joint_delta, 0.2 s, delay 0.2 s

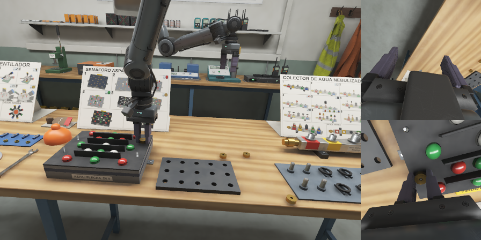R joints -24 79 -80 122 18 -40 11, -29 -356 69, 0 0 -100, -91 42 0, 24. L joints 24 -11 -39 89 16 -115 25, 460 -51 270, 0 0 -100, 0 -100 0, 94. Torso joints 689. Base. Camera -104 -979 399, 30 88 -38, 95 -30 4

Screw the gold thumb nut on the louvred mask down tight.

R465496538498497500987476 B500500500
